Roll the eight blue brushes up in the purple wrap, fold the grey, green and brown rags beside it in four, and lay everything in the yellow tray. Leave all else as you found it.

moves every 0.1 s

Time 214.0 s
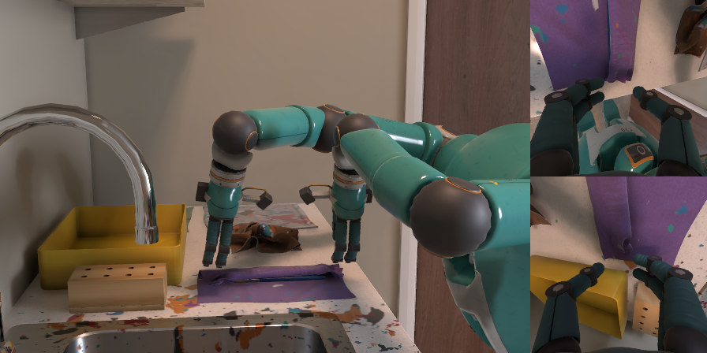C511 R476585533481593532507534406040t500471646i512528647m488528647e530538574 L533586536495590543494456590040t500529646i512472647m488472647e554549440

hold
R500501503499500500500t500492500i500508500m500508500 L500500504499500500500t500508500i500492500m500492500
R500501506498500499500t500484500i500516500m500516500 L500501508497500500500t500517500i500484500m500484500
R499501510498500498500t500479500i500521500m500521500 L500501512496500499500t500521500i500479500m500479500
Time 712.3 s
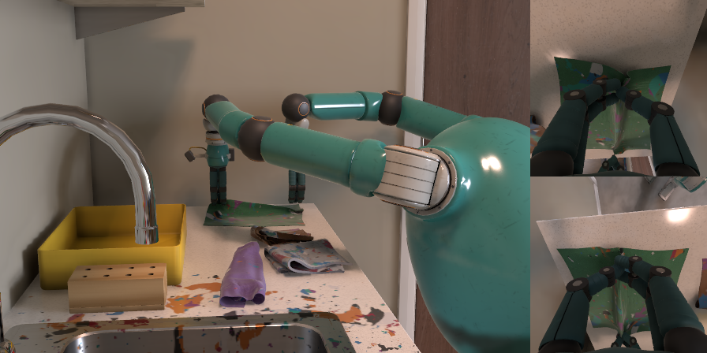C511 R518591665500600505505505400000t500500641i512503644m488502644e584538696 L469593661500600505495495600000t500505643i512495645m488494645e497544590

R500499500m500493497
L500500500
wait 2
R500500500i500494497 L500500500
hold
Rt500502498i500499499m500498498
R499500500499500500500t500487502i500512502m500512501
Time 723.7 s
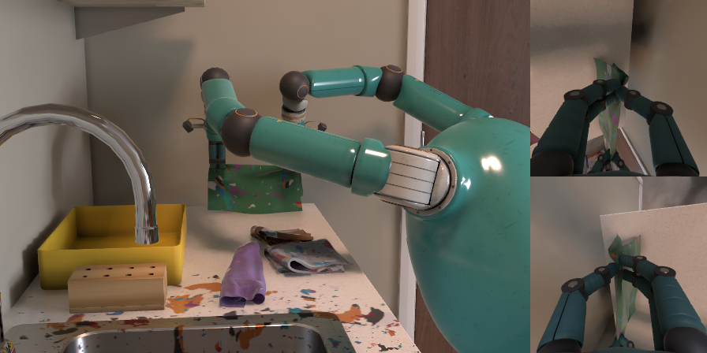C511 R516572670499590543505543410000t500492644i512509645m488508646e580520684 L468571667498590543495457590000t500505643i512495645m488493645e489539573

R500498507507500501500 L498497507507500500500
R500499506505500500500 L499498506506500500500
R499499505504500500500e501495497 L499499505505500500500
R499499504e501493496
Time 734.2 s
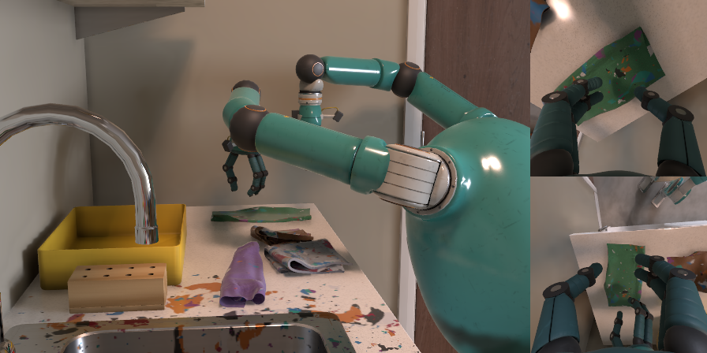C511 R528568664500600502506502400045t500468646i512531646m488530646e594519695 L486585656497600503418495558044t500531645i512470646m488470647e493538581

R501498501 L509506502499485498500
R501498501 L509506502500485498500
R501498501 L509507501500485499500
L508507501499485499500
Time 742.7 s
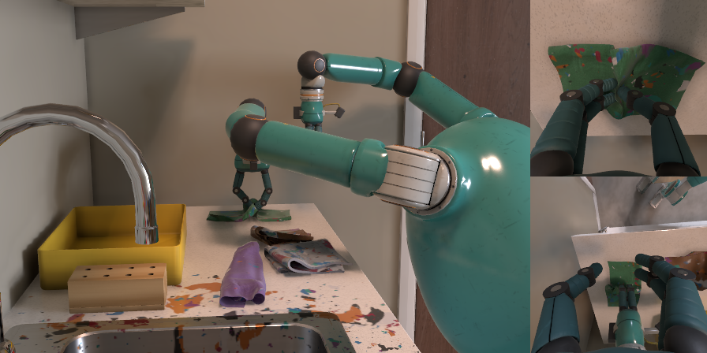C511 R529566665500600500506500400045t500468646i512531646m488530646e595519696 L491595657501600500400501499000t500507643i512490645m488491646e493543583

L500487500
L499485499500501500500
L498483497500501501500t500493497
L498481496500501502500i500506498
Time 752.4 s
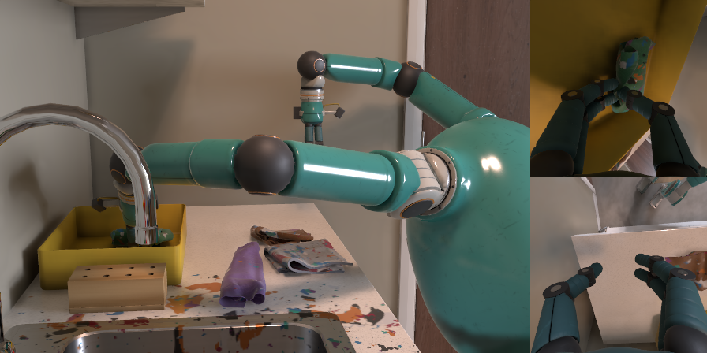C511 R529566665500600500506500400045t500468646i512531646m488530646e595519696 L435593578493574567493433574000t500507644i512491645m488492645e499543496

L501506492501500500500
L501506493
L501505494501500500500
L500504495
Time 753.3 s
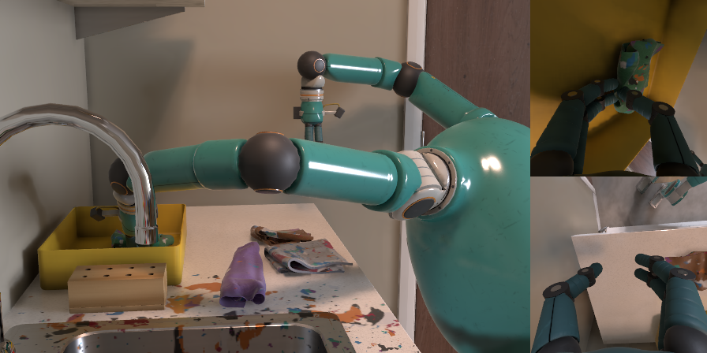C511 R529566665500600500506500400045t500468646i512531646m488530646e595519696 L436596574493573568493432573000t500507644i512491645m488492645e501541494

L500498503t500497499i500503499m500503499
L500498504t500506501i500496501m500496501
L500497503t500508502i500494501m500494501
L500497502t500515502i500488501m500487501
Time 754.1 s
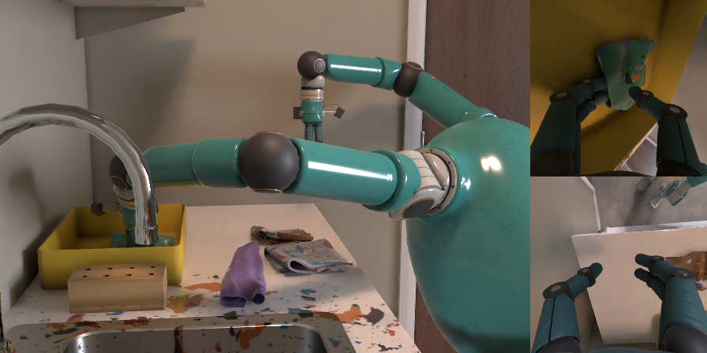C511 R529566665500600500506500400045t500468646i512531646m488530646e595519696 L436594575493573568493432573030t500524646i512477646m488477647e501541495

L500498493t500503500i500497500
L501498492
L501496492
L501493492
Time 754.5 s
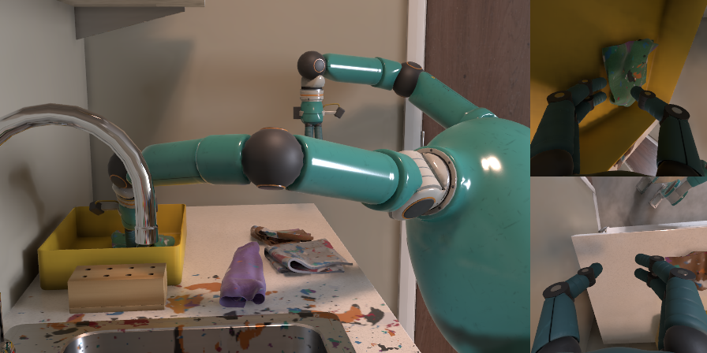C511 R529566665500600500506500400045t500468646i512531646m488530646e595519696 L436592572493573568493432573034t500526646i512475646m488475647e502540493

L501489492
L500486494
L500484496500501500500t500504500i500496500m500496500
L501486500497501499500t500506500i500494500m500495500
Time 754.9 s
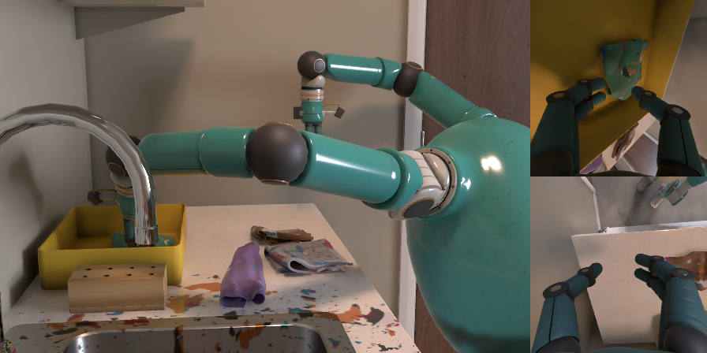C511 R529566665500600500506500400045t500468646i512531646m488530646e595519696 L436586570494574567493432573038t500528646i512474646m488473647e504538492

L501487504493501499500
L501487506490501499500
L500485507488502499500
L501484508487502499500
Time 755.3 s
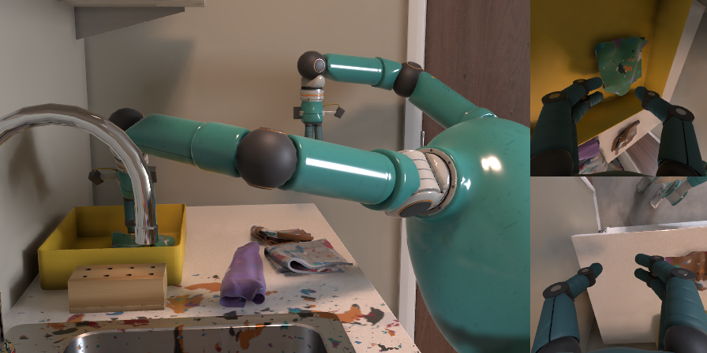C511 R529566665500600500506500400045t500468646i512531646m488530646e595519696 L436580572497583555494445583045t500532646i512470646m488470647e500540496

L501485509487502499500e485505520
L501487512487503500500e483503525
L502489515486504500500e482503530
L502490517485506500500
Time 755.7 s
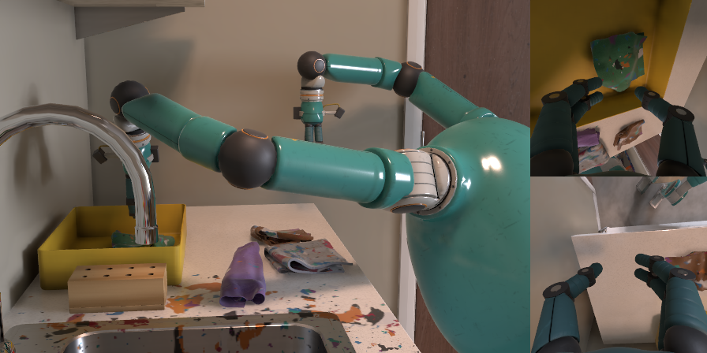C511 R529566665500600500507500400045t500468646i512531646m488530646e595519696 L437575577499593537499463593045t500532646i512470646m488470647e493542507

L502489519484507501500
L502490519485506501500
L503491518486506501500
L502493515488506500500
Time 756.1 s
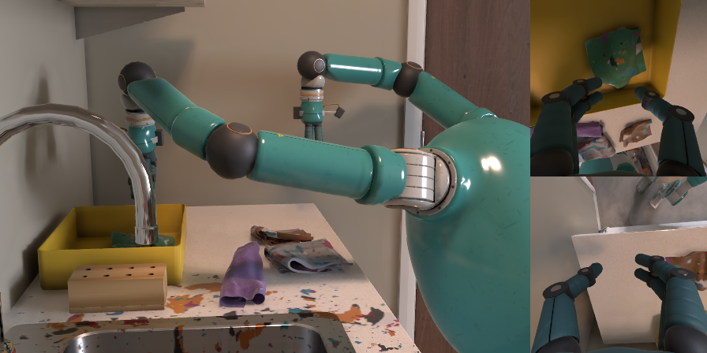C511 R529566665500600500506500400045t500468646i512531646m488530646e595519696 L438570584501599515508485598045t500532646i512470646m488470647e486541524

L502494512491504500500
L501497506495502501500
hold
L500500500
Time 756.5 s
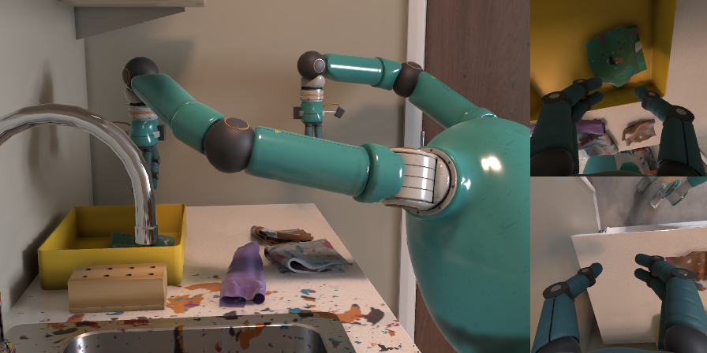C511 R529566665500600500507500400045t500468646i512531646m488530646e595519696 L438569586501600509511491599045t500532646i512470646m488470647e485540531

hold
L501500501500501500500t500504500i500496500m500496500
L503500501501503499500t500505500i500495500m500494500
L506500502501506499500i500495500
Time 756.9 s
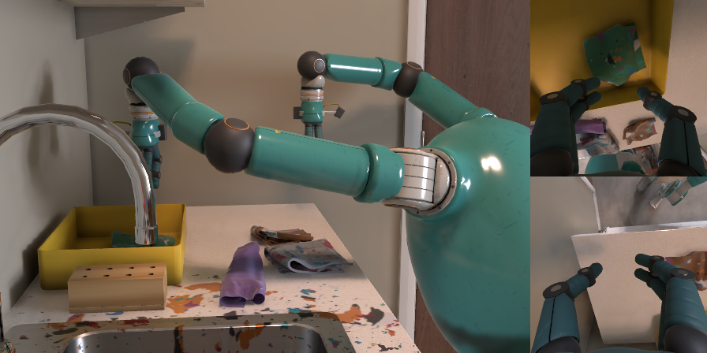C511 R529566665500600500506500400045t500468646i512531646m488530646e595519696 L439569587502600510514490598052t500535646i512466646m488466647e485540531

L509500503502509499500
L512499504502511499500
L514499505502513499500
L515499506503514499500
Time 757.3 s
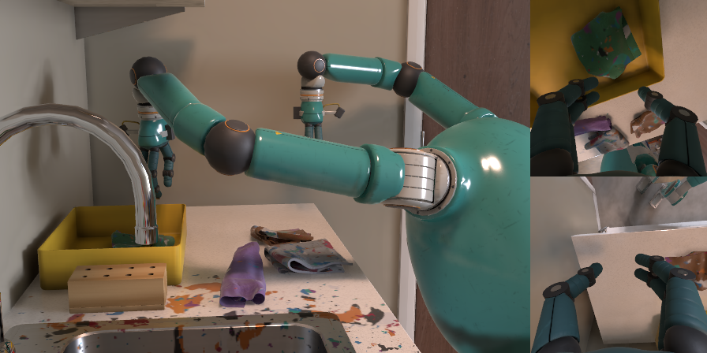C511 R529566665500600500506500400045t500468646i512531646m488530646e595519696 L445569589505599512532487594055t500537646i512464646m488464647e485540529

L515499506503514499500
L516499506503515499500
L517499507503515498500
L517499507503515498500
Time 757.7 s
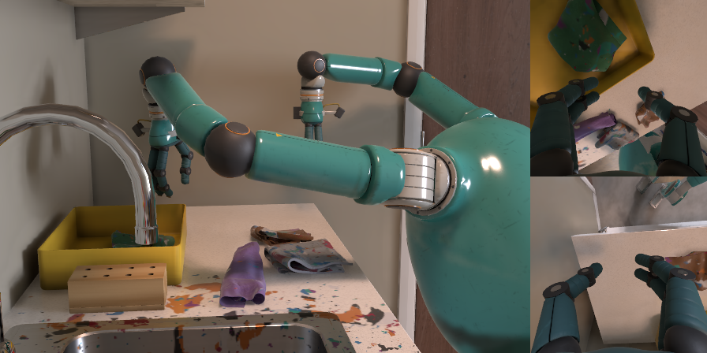C511 R529566665500600500506500400045t500468646i512531646m488530646e595519696 L452568592510598515551482584055t500537646i512464646m488464647e485541527

L517499506503515498500
L517500506502514499500
L518501507502513499500
L520502508502514498500
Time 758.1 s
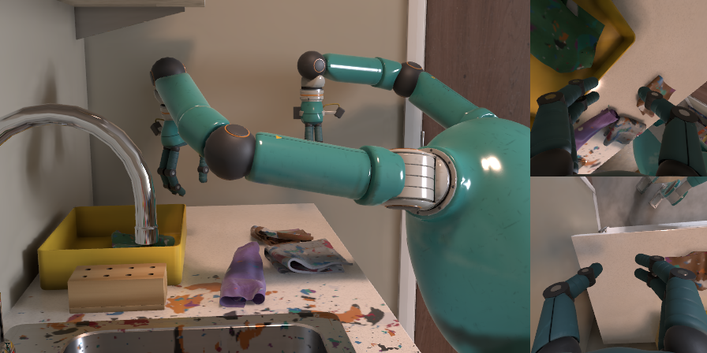C511 R529566665500600500506500400045t500468646i512531646m488530646e595519696 L460569595515598516568478570055t500537646i512464646m488464647e485542527

L522504508502514497500
L523505509502514497500
L523505509502514497500
L524505509501514497500
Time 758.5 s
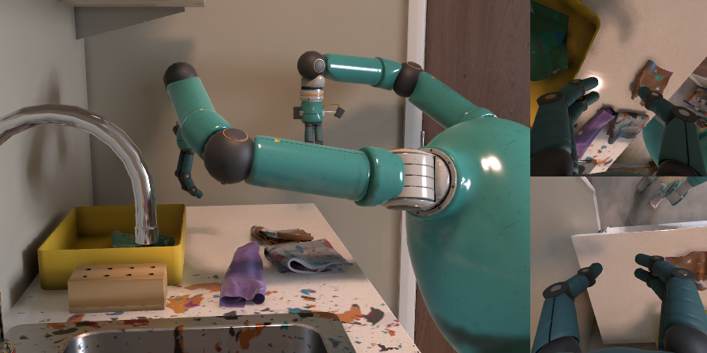C511 R529566665500600500506500400045t500468646i512531646m488530646e595519696 L470571599522596514580473553055t500537646i512464646m488464647e485544528

L525506509501513497500
L524507509501513497500
L523507508502513497500e499503503
L522507507502512498500e499501504
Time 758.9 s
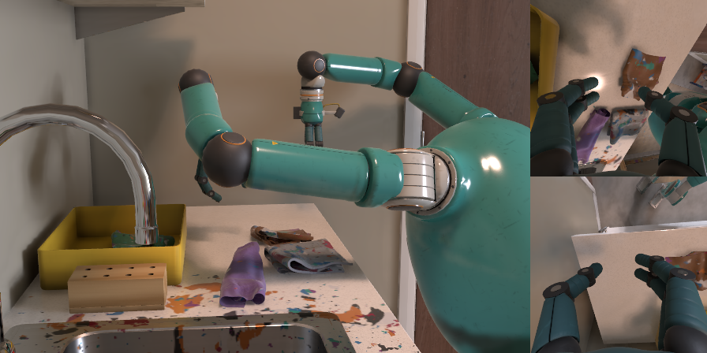C511 R529566665500600500506500400045t500468646i512531646m488530646e595519696 L481574603529595511588469536055t500537646i512464646m488464647e484546530

L521507507501511498500
L519507506501510498500
L516509505500509498500
L513512503500507499500
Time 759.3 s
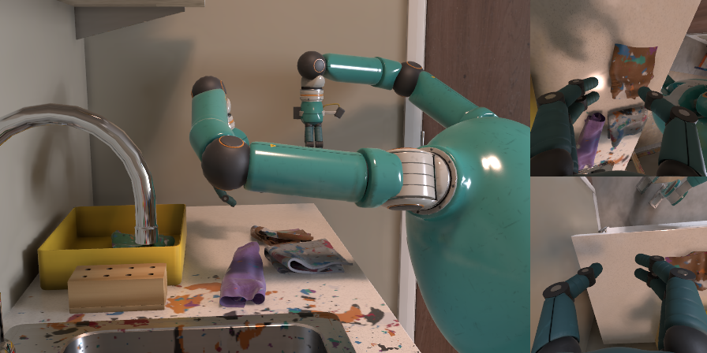C511 R529566665500600500506500400045t500468646i512531646m488530646e595518696 L489577605532594507592467523055t500537646i512464646m488464647e483548532

L512514502500505499500
L511514502501505499500
L510515502500505499500
L509514502500504500500
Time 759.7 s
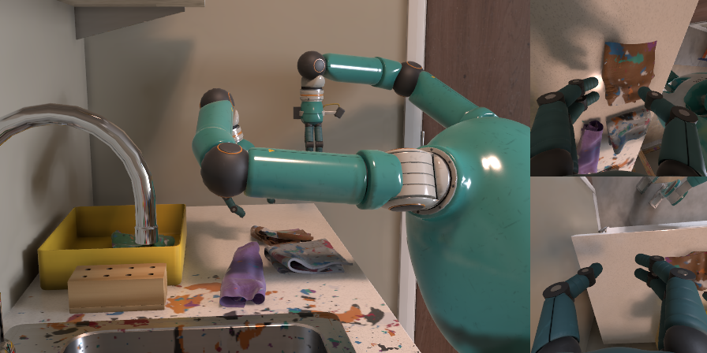C511 R529566665500600500506500400045t500468646i512531646m488530646e595518696 L494584606534594505593466516055t500537646i512464646m488464647e483551532

L508512502500504500500
L506509501
L503505501500501500500
hold
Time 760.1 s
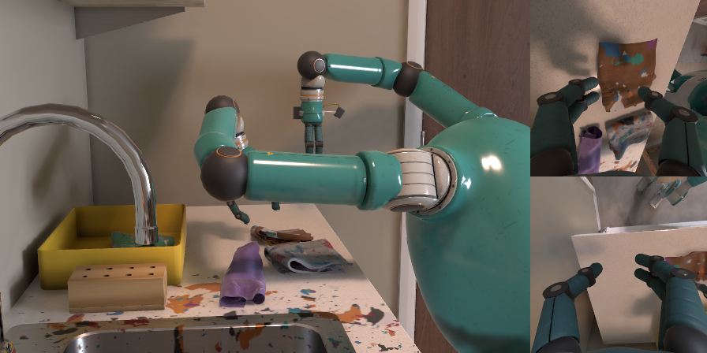C511 R529566665500600500506500400045t500468646i512531646m488530646e595518696 L496587606534594504593466512055t500537646i512464646m488464647e483553533

hold
hold
L500502499
L500505499500500501500
L501507499500500503500
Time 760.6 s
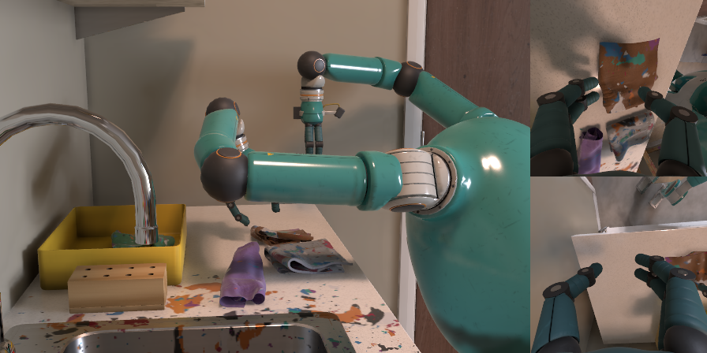C511 R529566665500600500506500400045t500468646i512531646m488530646e595518696 L496588606533594504594467513055t500537646i512464646m488464647e483553532

L501508499500500503500
L501508498500500503500
L501509498499500504500
L501510498499500504500
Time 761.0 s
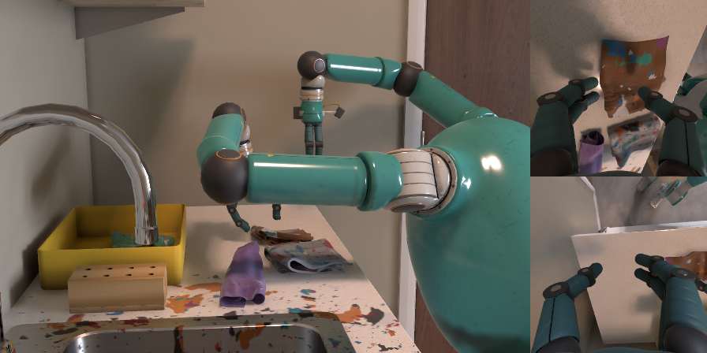C511 R529566665500600500506500400045t500468646i512531646m488530646e595518696 L496592605527596503595472513055t500537646i512464646m488464647e483554531

L501510498500500504500
L501509498500500504500
L501508498499500503500
L501507499499500502500
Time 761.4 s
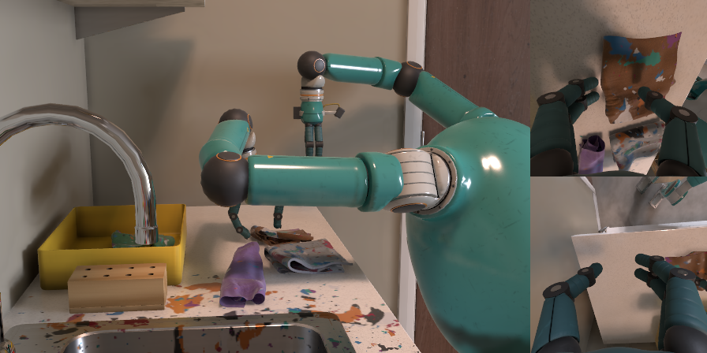C511 R529566665500600500506500400045t500468646i512531646m488530646e595518696 L497596604523597502597477513055t500537646i512464646m488464647e483554530

L501505500500500502500t500499500m500501500
L500503500t500496499i500503500m500503499
Lt500497500m500504500
L499500500500500499500t500497500i500502500m500502500
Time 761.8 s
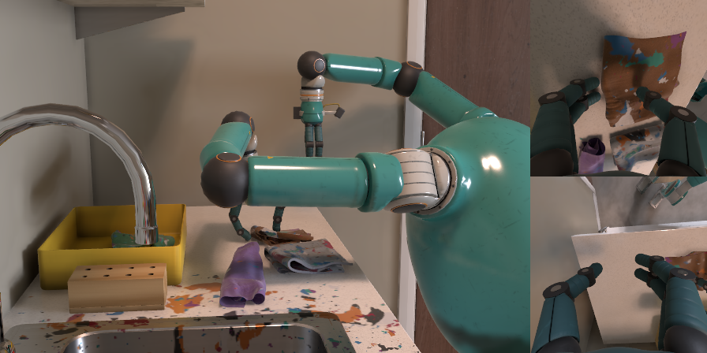C511 R529566665500600500506500400045t500468646i512531646m488530646e595518696 L497597604521598503597479513050t500534645i512466646m488467646e483555530

L499500500500500498500t500494499i500505499m500505499
L499500500500500498500t500499500i500501500m500501500
Lt500496500i500503500m500504500
L499500499500500499500t500499501i500502501m500502501
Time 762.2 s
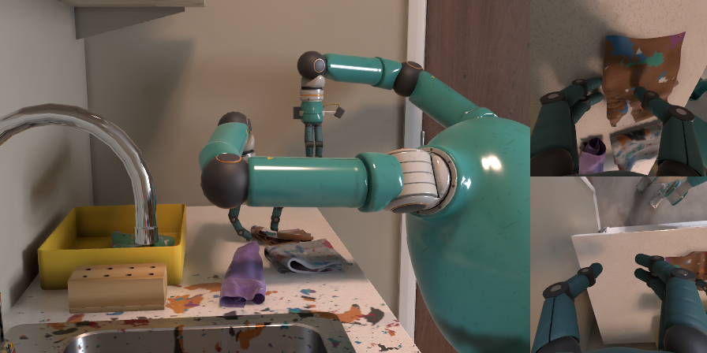C511 R529566665500600500506500400045t500468646i512531646m488530646e595518696 L496597604524597503596476513043t500530645i512469646m488470646e483555530

L499501499500500498500t500498500i500501500m500501500
L499501500t500494499i500505499m500504499
L499500501501500499500t500496500i500505500m500505500
L499500500501500499500
